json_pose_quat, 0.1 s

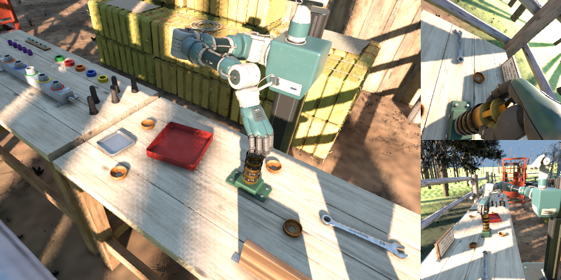R 518 96 178, 1 -1 -100, 48 87 0, 40, tips 14 21 124, 22 75 125, 4 76 126, -12 68 122, -27 70 109. Base. Camera 1125 301 731, -65 -40 -65, -56 83 5
{"arm": {"position": [0.518, 0.096, 0.178], "rotation": [0.004, 0.250, 0.968, -0.003], "gripper": 0.040, "thumb": [0.014, 0.021, 0.124], "index": [0.022, 0.075, 0.125], "middle": [0.004, 0.076, 0.126], "ring": [-0.012, 0.068, 0.122], "little": [-0.027, 0.070, 0.109]}, "base": [0.000, 0.000, 0.000]}

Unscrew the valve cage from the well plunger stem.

{"arm": {"position": [0.519, 0.095, 0.179], "rotation": [0.003, 0.044, 0.999, -0.002], "gripper": 0.024, "thumb": [0.015, 0.047, 0.117], "index": [0.021, 0.060, 0.122], "middle": [0.005, 0.065, 0.123]}}
